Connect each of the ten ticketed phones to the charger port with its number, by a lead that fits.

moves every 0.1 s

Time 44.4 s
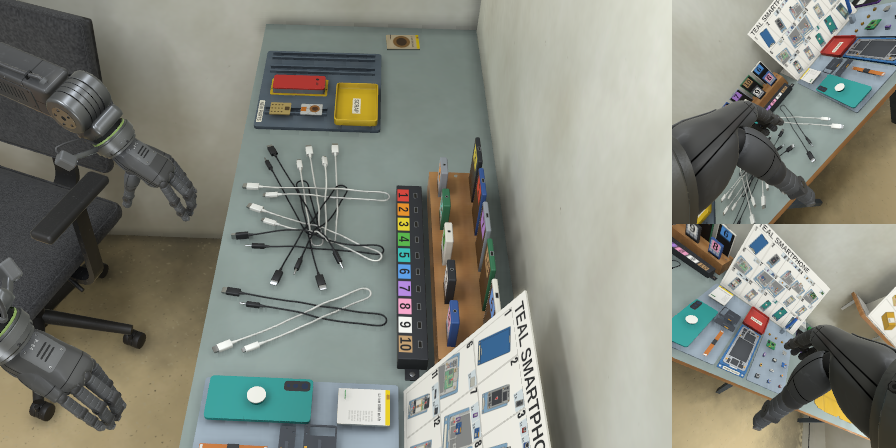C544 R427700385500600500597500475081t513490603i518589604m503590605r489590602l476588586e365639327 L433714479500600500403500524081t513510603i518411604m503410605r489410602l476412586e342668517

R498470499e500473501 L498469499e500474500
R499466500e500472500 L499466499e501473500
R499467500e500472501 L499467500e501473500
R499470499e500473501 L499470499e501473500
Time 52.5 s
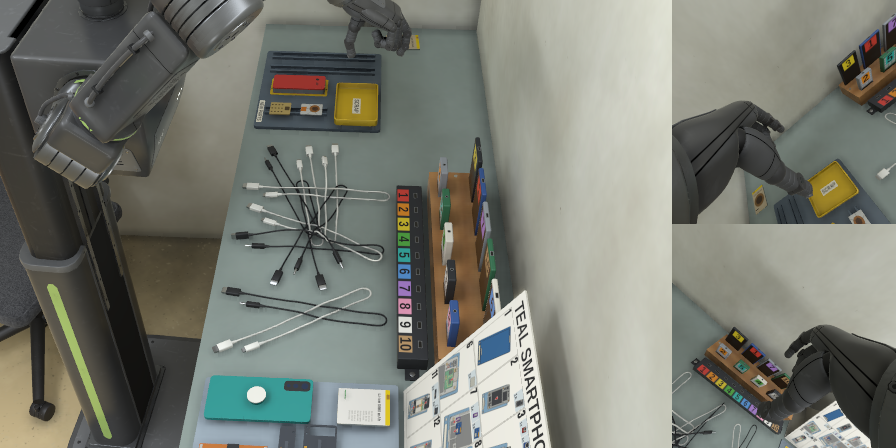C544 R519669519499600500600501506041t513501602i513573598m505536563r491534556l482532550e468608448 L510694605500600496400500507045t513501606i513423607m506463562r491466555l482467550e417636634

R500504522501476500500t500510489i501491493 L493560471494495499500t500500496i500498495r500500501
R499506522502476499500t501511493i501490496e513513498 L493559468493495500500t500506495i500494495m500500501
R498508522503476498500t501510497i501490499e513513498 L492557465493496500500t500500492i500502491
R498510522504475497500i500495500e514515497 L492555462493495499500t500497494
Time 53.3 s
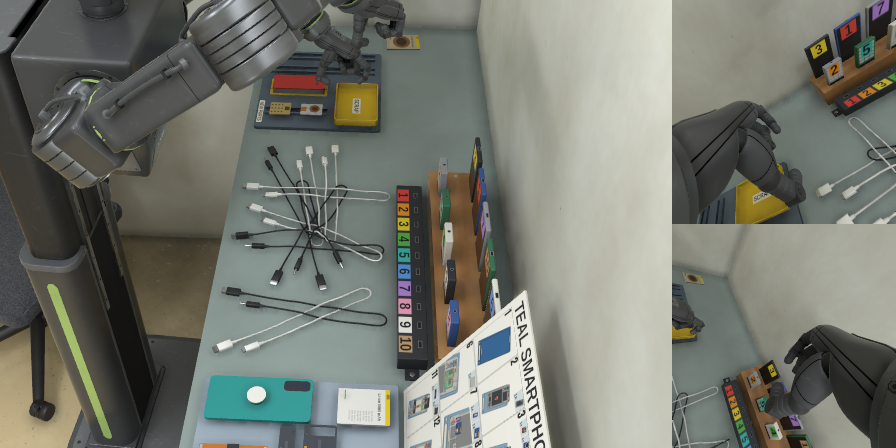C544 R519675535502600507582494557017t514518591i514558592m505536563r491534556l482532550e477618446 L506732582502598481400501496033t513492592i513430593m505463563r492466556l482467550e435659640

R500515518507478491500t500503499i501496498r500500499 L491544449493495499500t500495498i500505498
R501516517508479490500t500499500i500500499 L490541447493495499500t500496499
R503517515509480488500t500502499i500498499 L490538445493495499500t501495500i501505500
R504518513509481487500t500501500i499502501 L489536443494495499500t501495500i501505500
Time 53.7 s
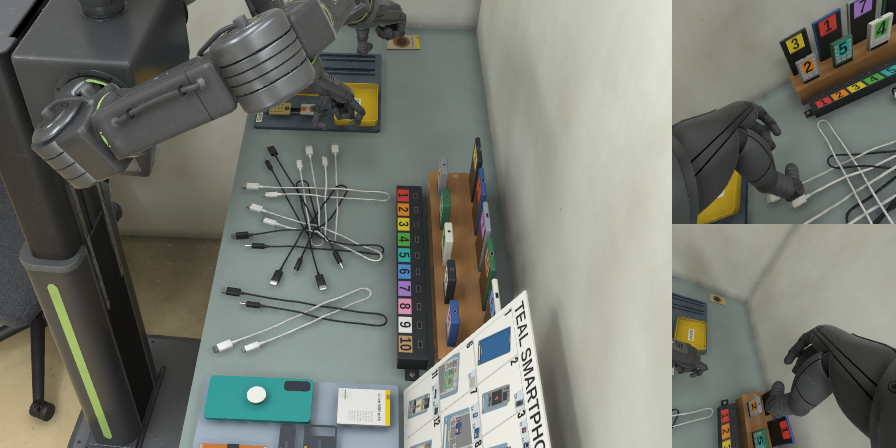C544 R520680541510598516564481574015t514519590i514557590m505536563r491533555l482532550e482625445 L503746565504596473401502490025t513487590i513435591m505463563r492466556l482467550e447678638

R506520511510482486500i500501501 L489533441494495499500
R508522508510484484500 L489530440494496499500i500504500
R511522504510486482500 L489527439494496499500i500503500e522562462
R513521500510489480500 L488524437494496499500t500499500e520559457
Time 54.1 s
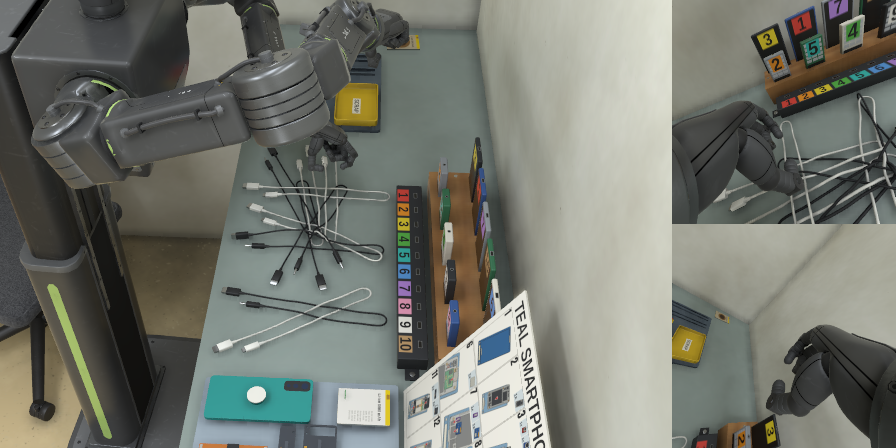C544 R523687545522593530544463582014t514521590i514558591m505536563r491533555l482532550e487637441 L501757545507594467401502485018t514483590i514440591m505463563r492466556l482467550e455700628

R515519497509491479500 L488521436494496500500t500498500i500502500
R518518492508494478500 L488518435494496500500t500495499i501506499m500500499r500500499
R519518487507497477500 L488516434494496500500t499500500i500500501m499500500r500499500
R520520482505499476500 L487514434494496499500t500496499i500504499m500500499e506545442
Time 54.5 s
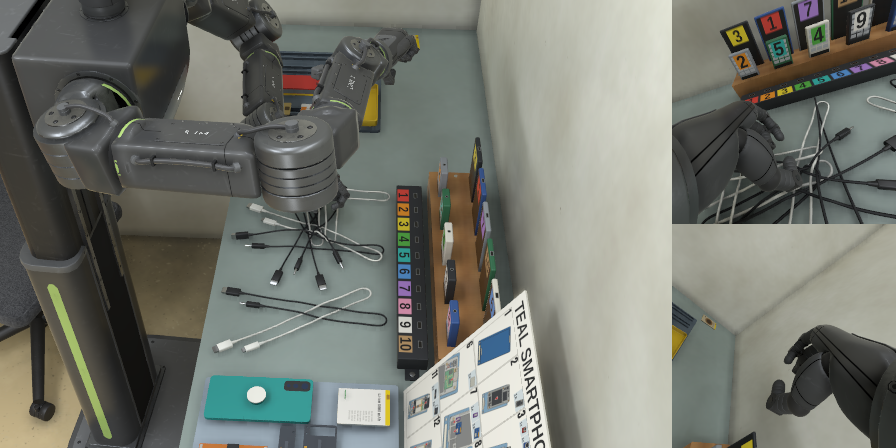C544 R530693544540582541527447581014t514521590i514558591m505536563r491533555l482532550e490656435 L497763524508592461402500480013t514480590i515444591m505464562r492466555l482467550e460718611

R521522477503502475500 L488511437495496499500t500500501i499498501m500500501e498542442
R521524472501505475500 L489508444496497499500e486538447
R520527469499507476500 L491506456497497500500e479532456
R517531465496508477500 L494504473i500499500r500501500e483520472
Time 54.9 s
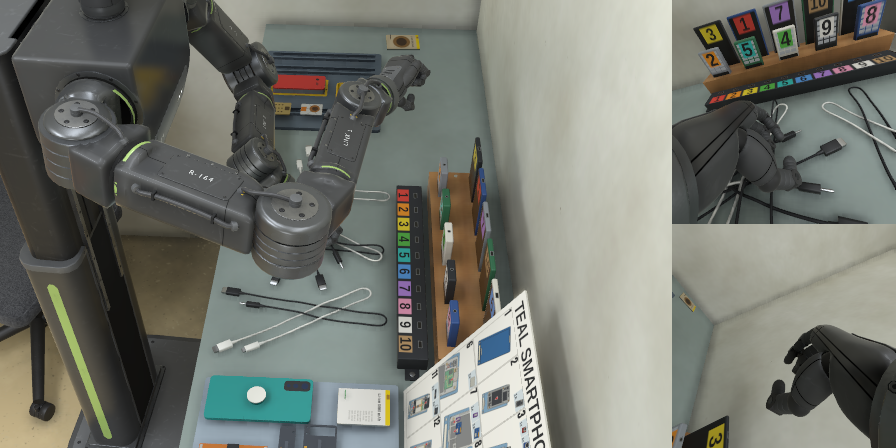C544 R538700536562567541514440579014t514521590i514558591m505536563r491533555l482532550e487677428 L494767505510590457403500476014t514479591i514442592m505464563r492466556l482467550e457731593

R515533463494509478500
R513536461491511479500 Lm500500499
R510537460490511480500
R506538459487512481500e474534484 L500499500
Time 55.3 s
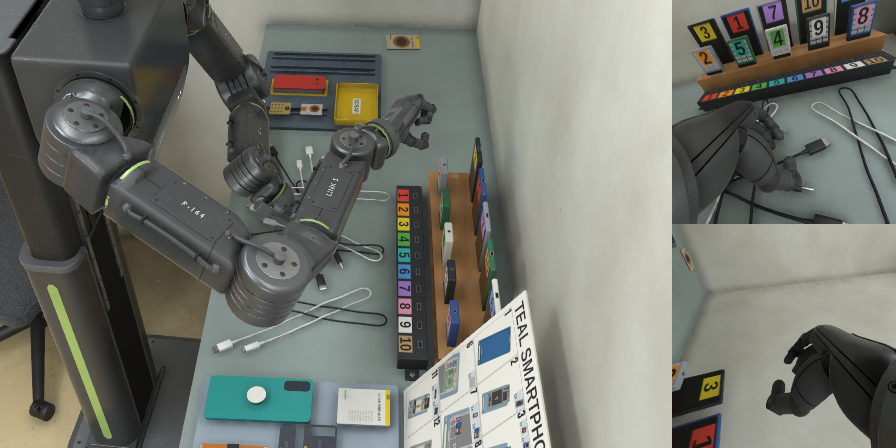C544 R543711523580553528508444582014t514521590i514558591m505536563r491533555l482532550e479693422 L494767502511589457403500475014t514480591i514442592m505463562r492467556l482467550e455733590

R501539458485511483500e475527484
R498539458484511484500e476521484
R495540458483511486500
R492539459482511487500
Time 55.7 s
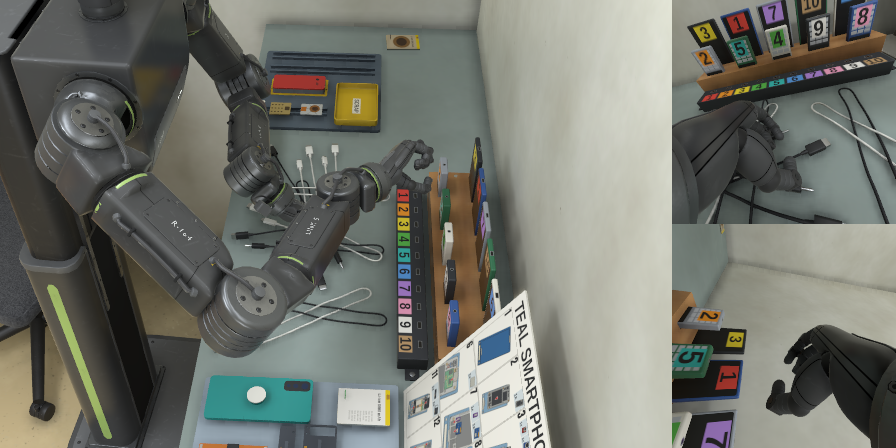C544 R544723508591540509509457590014t514521590i514558591m505536563r491533555l482532550e471701416 L494767502511589456403500475014t514480591i514442592m505464562r492467556l482467550e455733590

R489539459481510488500
R486538460479509489500
R483537461479508490500
R480536462478507491500
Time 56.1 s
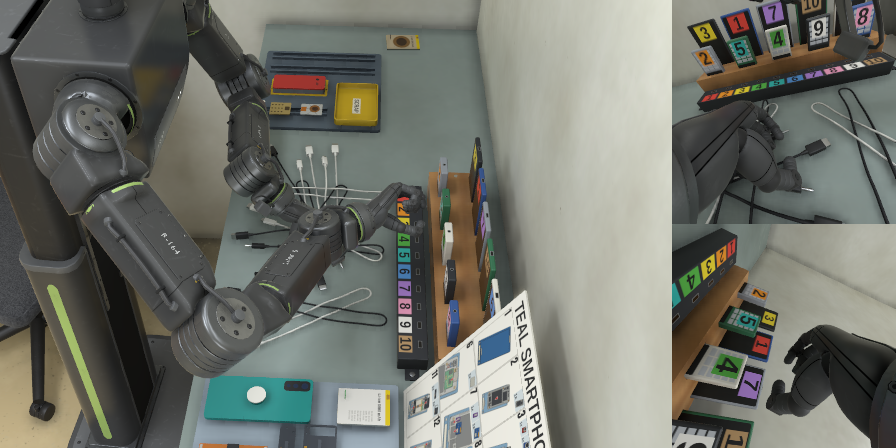C544 R541736494596527492515476596014t514521590i514558591m505536563r491533555l482532550e463706411 L494767502511589456403500475014t514480591i514442592m505464562r492467556l482467550e455733590

R479535464479507492500e483503488
R481531469481506494500e486502490
R485524476485504495500
R490515485490503497500
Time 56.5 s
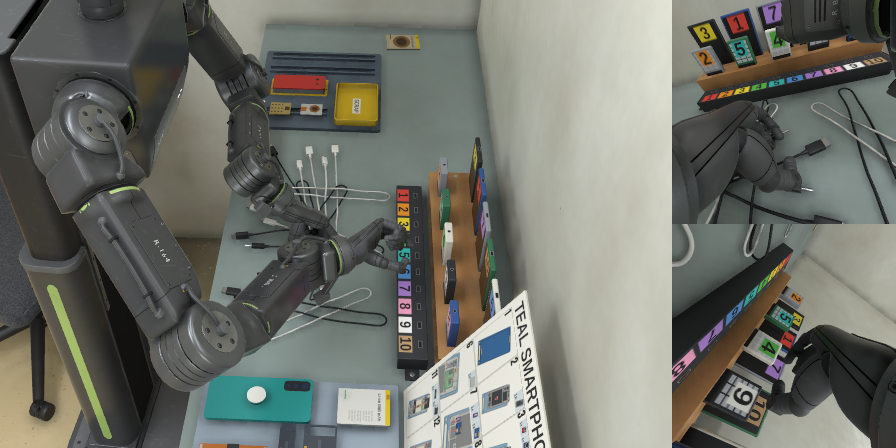C544 R535746483597516481520496598014t514521590i514558591m505536563r491533555l482532550e458707408 L494767502511589457403500475014t514480591i514442592m505464562r492467556l482467550e455733590

hold
hold
hold
hold
hold
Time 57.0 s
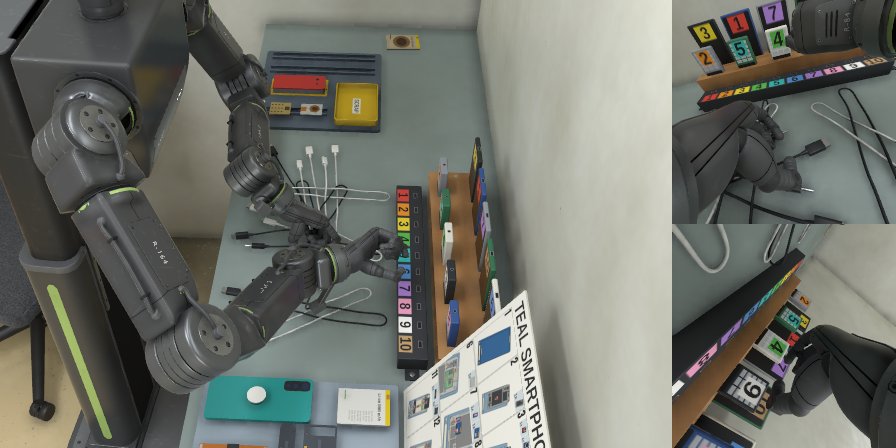C544 R533748481597514479521500598014t514521590i514558591m505536563r491533555l482532550e457707407 L494767502511589457403500475014t514480591i514442592m505464562r492467556l482467550e455733590

hold
R499499501 L498499500
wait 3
L501501491499500499500t500499500i500501500
L504503482e494509481
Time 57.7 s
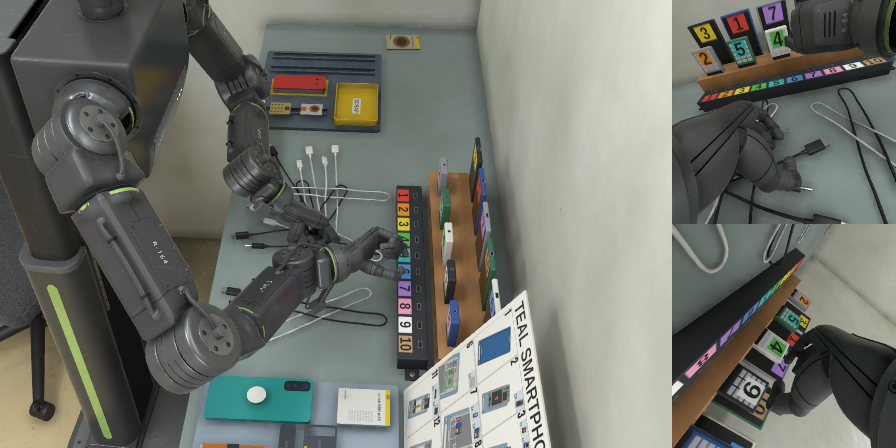C544 R533748481597514479521500598014t514521590i514558591m505536563r491533555l482532550e457707407 L494767501511589456403500475014t514480591i514442592m505464562r492467556l482467550e455734589

L505508477t501496499i501503499m500500499r500500499l500500499e487513475
R499499500 L505513478t500499500i500501500m500500501r500499500l500500501e482513475
L502516486m500500501l500500501e482510482
L500515493t500501500m500500501l500500501e484507489
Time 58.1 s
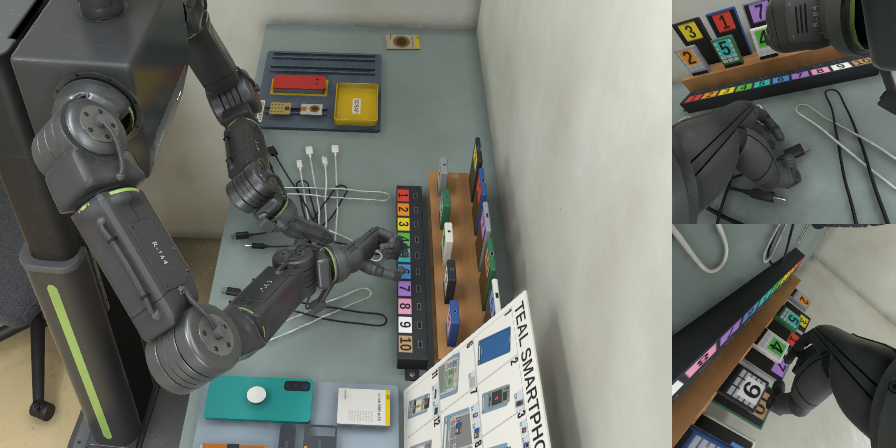C544 R533748481597514479521500598014t514521590i514558591m505536563r491533555l482532550e457707407 L495771494511589456403500475011t514478591i514444591m505464562r492466556l482467550e450737582

L499512499e486505495
L499509500e488504497
L499506501e492503498
hold
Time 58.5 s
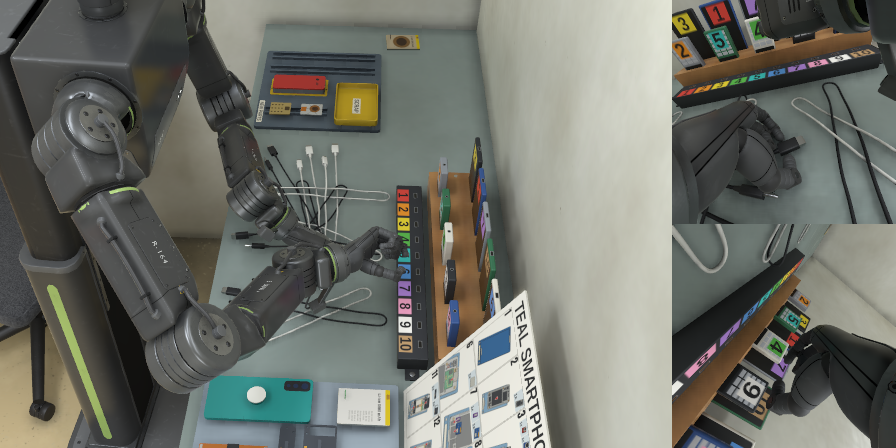C544 R533748481597514479521500598014t514521590i514558591m505536563r491533555l482532550e457707407 L495774493511589456403500475012t514478591i514443592m505464563r492466556l482467551e446739580

hold
Lt500497500i500503500
L500500500t500495500i500505500
hold
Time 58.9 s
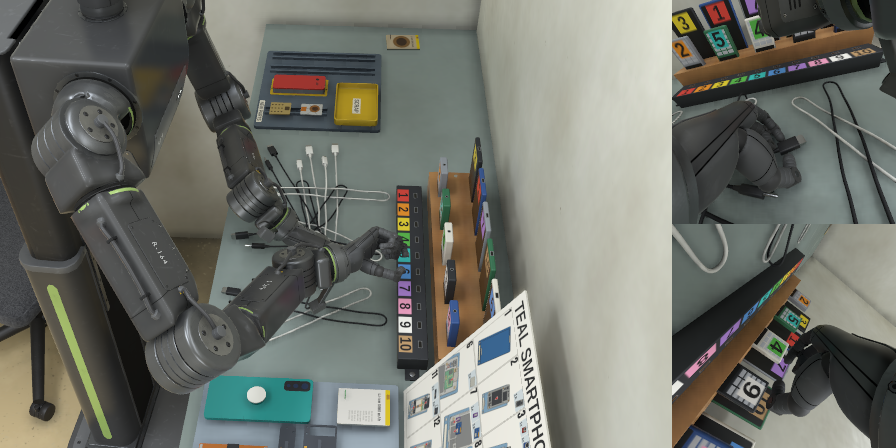C544 R533748481597514479521500598014t514521590i514558591m505536563r491533555l482532550e457707407 L495775493512589456403500475010t514477590i514445592m505464563r492466556l482467551e446739580

Li501505500
Lt500498500i501505500
Lt499500500i500501500
Lt500500499i500502499m500500499r500500499l500500499
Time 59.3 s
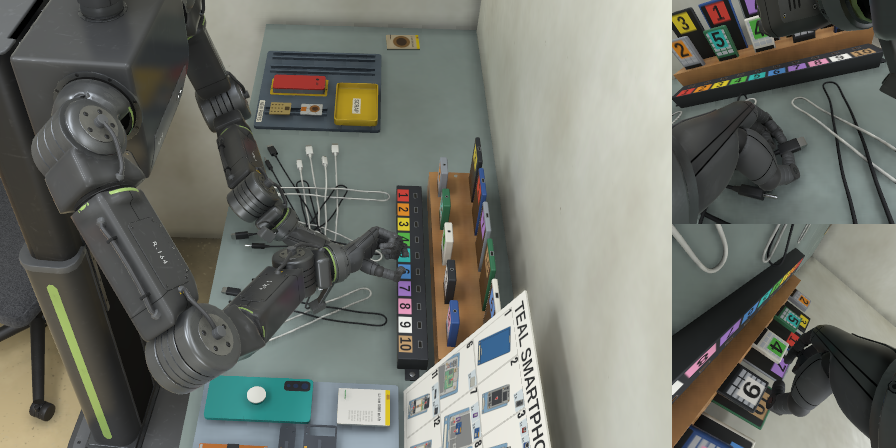C544 R533748481597514479521500598014t514521590i514558591m505536563r491533555l482532550e457707407 L496775493512589456403500475005t515474591i515450592m505464563r492466556l482467551e446739580

Lt500497498i500504497m500500497r500500497l500500498
Ll501500498
Lt501496499m500500497l501500498
Lt500498500i500502500m500500497r500500498l501500498
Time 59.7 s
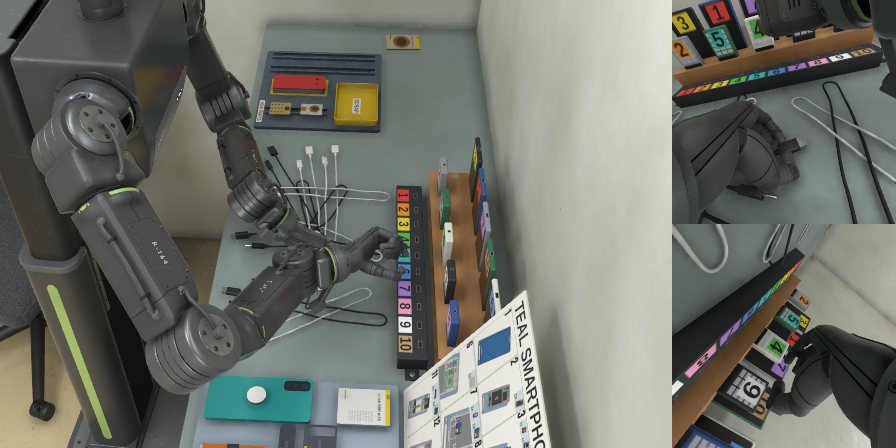C544 R533748481597514479521500598014t514521590i514558591m505536563r491533555l482532550e457707407 L496775493512589456403500475004t514474590i515450591m505464560r492466553l482467548e446739580

Lr500500498l500500498
Lm500500498r500500498
Lr500499498l500499499
hold
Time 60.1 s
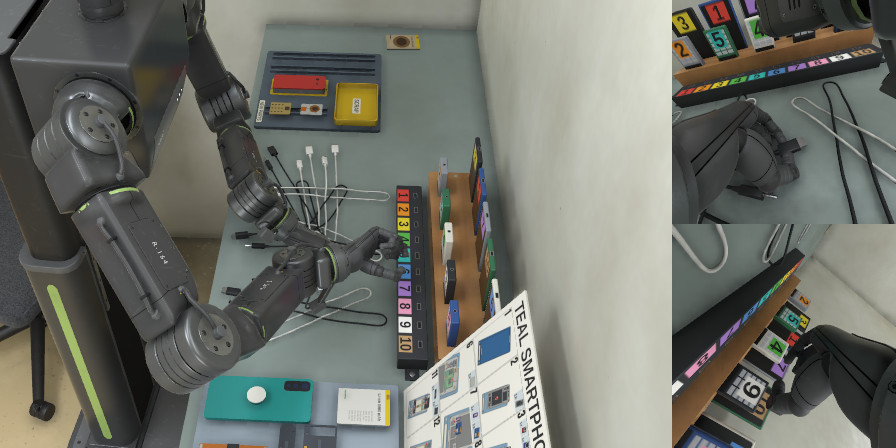C544 R533748481597514479521500598014t514521590i514558591m505536563r491533555l482532550e457707407 L496775493512589456403500475004t514474590i515450592m505464557r492465551l482467546e446739580

L499498501t501497499i501503499
L499494501l500500499e495501499
L499489501t501496499i501504499e491502497
L499485500m500499499l500500499e486504494
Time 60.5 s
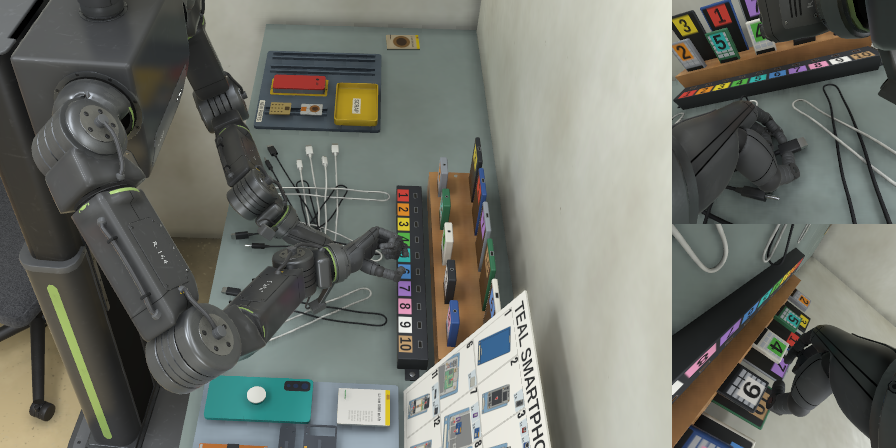C544 R533748481597514479521500598014t514521590i514558591m505536563r491533555l482532550e457707407 L496773493511589456403500475004t515474590i516450592m505464557r492465550l482466545e445739580

L500481501501502498500e486504493
L502478502504505496500e488504493
L504477504508508493500e491503495
L506479505511511491500e495502496
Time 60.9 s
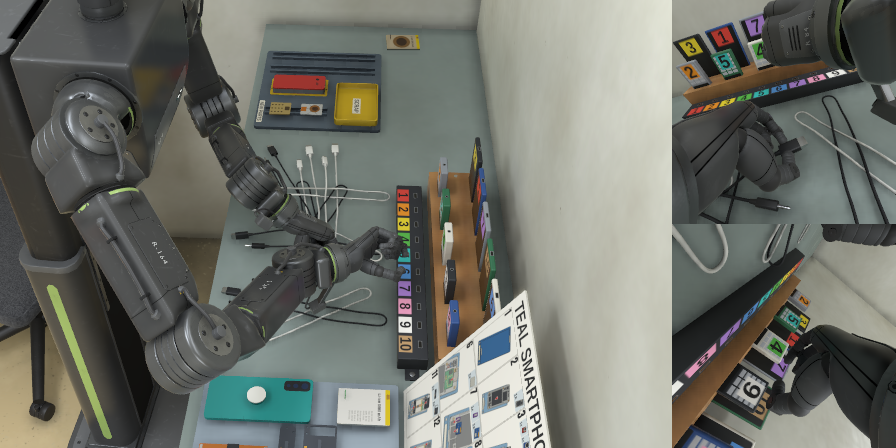C544 R533748481597514479521500598014t514521590i514558591m505536563r491533555l482532550e457707407 L496766494513591460402506481004t515474591i516451592m505463556r492465550l482466545e440741578

L507483505513513489500e495501497
L508487506514514488500e493501498
L508490506515515487500e489501498
L508492507515515487500e490501499
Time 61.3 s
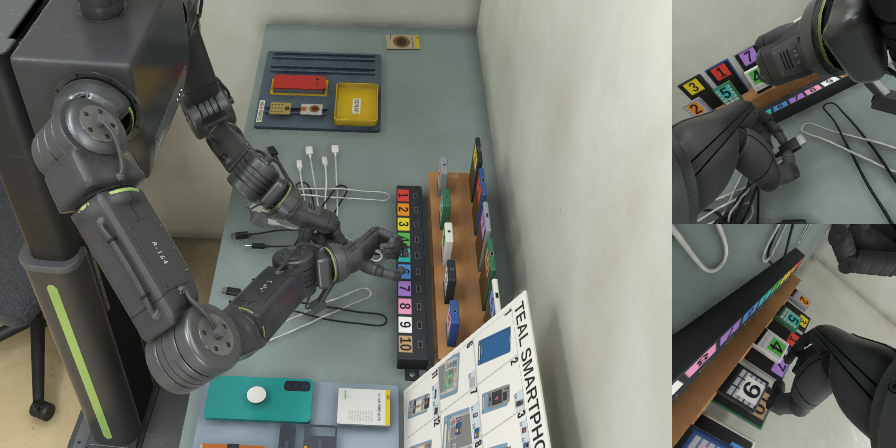C544 R533748481597514479521500598014t514521590i514558591m505536563r491533555l482532550e457707407 L500762496520594472402520499004t515474591i516451592m505463556r492465550l482466545e438741577

L508493507515515487500t500495498i500505498m500500499r500500499e498499504
L508494507515515488500i500505497r500499498l500499499
L508495507515515487500m500500498
L508495507515515487500t501496498i501504498m500500499
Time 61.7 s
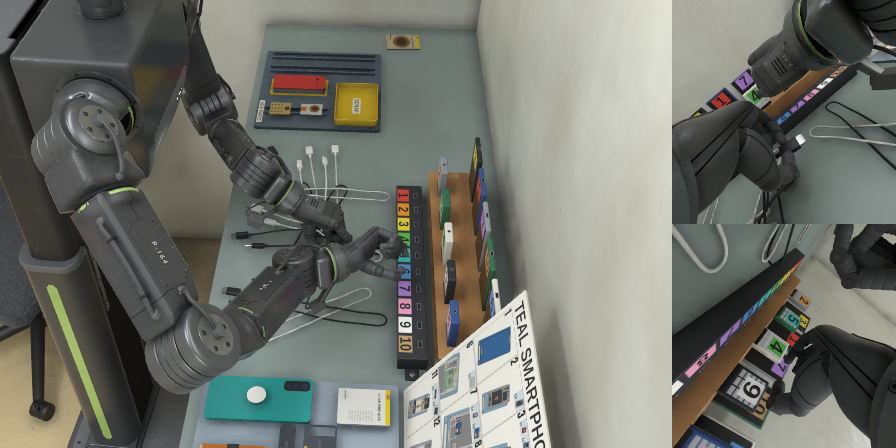C544 R533748481597514479521500598014t514521590i514558591m505536563r491533555l482532550e457707407 L502760498528595483406531518004t515474591i515451592m505463555r492464549l482466544e439740579

L508495507515515487500
L508496506515515488500t500496498m500500501r500501501
L508496507515515488500
L508496507514515488500
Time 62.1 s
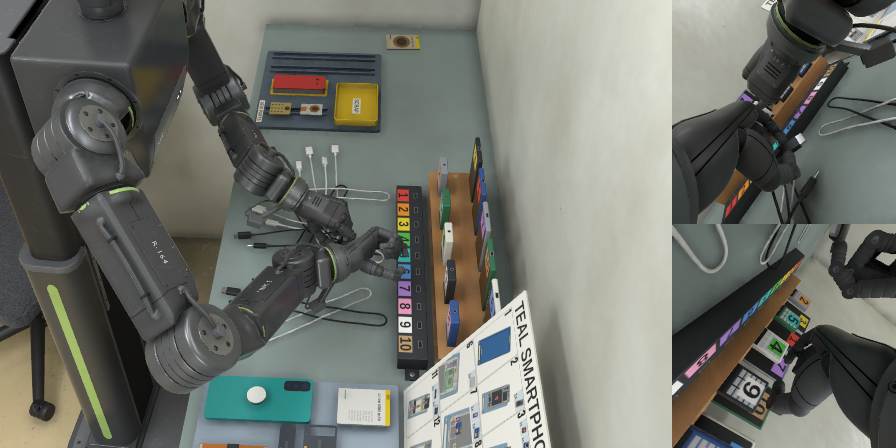C544 R533748481597514479521500598014t514521590i514558591m505536563r491533555l482532550e457707407 L506759501541591495418539542004t516474591i515451592m505463555r492465549l482465544e444738584

L508496507514515488500
L509496507515515488500
L509496507515515488500
L509496507515515488500
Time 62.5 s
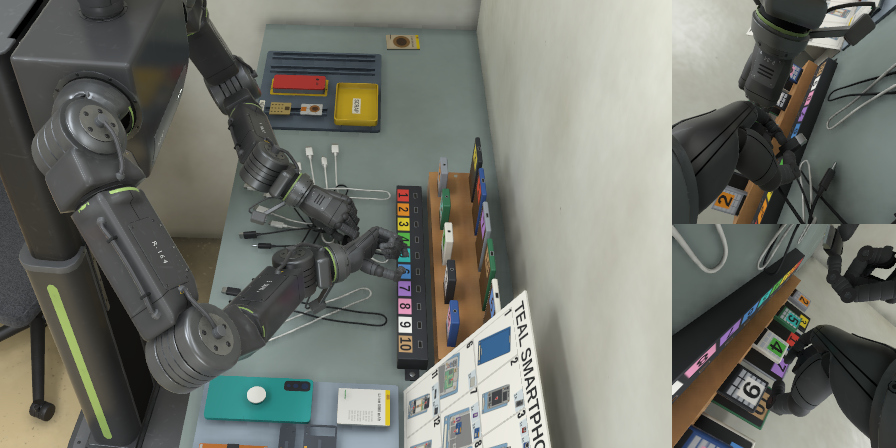C544 R533748481597514479521500598014t514521590i514558591m505536563r491533555l482532550e457707407 L510757504553585502432541561004t516474591i515451592m505463555r492465549l482465544e450735590

L510496507515515488500e521486517
L510497507515515488500
L511497508515515487500
L512497508515516487500
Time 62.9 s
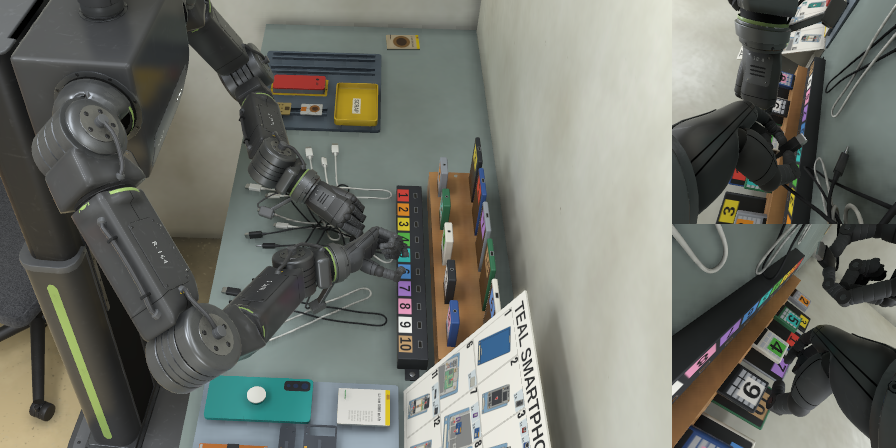C544 R533748481597514479521500598014t514521590i514558591m505536563r491533555l482532550e457707407 L513756506563578505447537576004t516474591i515451592m505463555r492465549l482465544e456731595

L512497508515516488500
L513497508515515488500
L514498508515515488500
L515498507514515488500
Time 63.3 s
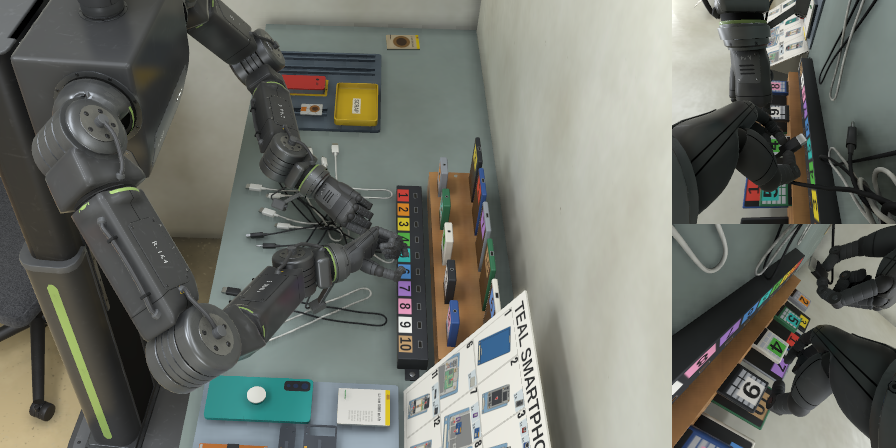C544 R533748481597514479521500598014t514521590i514558591m505536563r491533555l482532550e457707407 L518755508575565506469528591004t516474591i515451592m505463555r492465549l482465544e461725600

L517499508515515488500
L519499508515515488500
L521499508515515487500
L525500508515515487500
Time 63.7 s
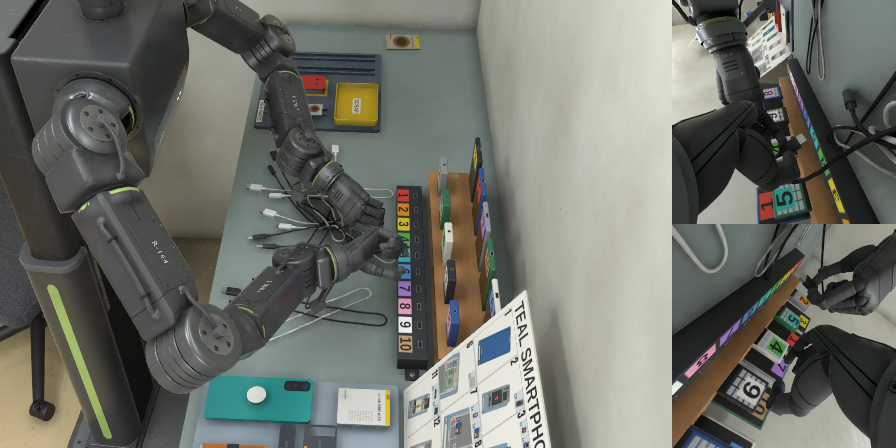C544 R533748481597514479521500598014t514521590i514558591m505536563r491533555l482532550e457707407 L525755511585553502489514598004t516474591i515451592m505463555r492465549l482465544e467720603

L529501507514515488500
L535503506512513490500
L536504504509509493500l500500501
L533505502505505496500t500495498i501505498e519489493
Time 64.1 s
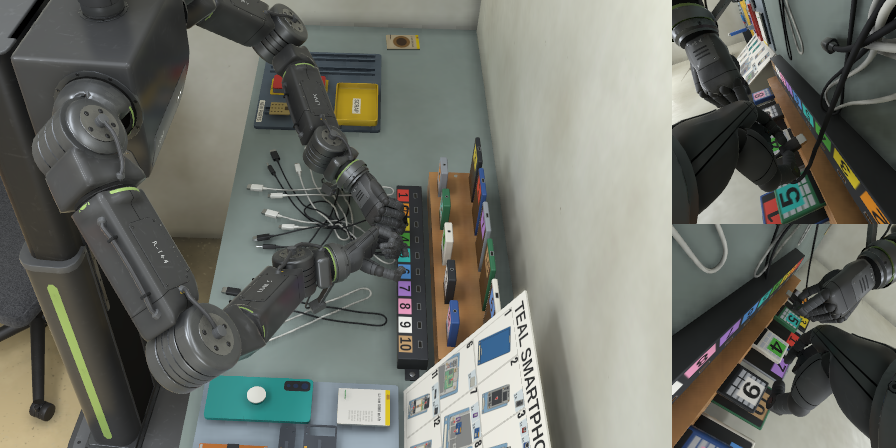C544 R533748481597514479521500598014t514521590i514558591m505536563r491533555l482532550e457707407 L537755512590544497503502600004t516474591i515451592m505463555r492465549l482465544e473714604

L523503500e514493493
L513501500501501499500t499496498e509496495
Le503498497
L500500500
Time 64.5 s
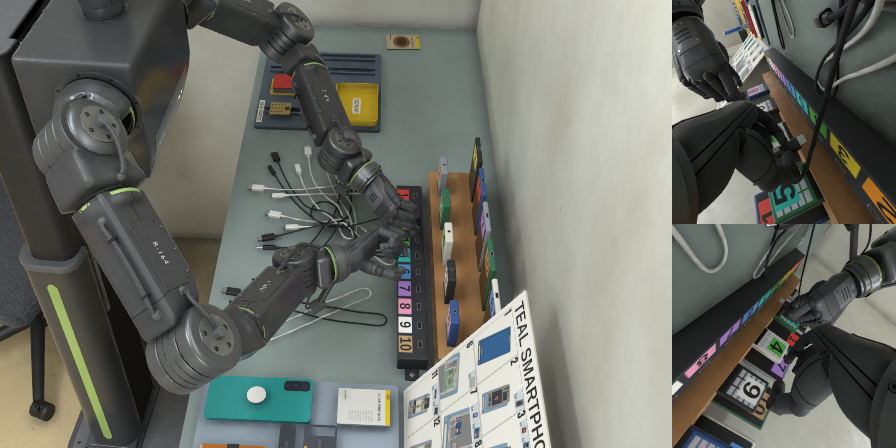C544 R533748481597514479521500598014t514521590i514558591m505536563r491533555l482532550e457707407 L541756512590543496504500600005t515474591i516451592m505463555r492465549l482465545e476712603

hold
hold
hold
hold
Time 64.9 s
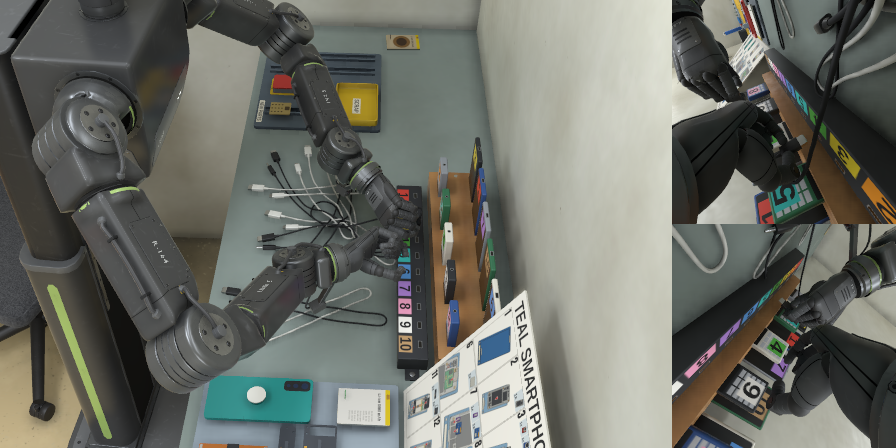C544 R533748481597514479521500598014t514521590i514558591m505536563r491533555l482532550e457707407 L541756512590543496504500600005t515474591i516451592m505463555r492465549l482465545e476712602

hold
hold
L500500500501500499500
L500501500501500497500
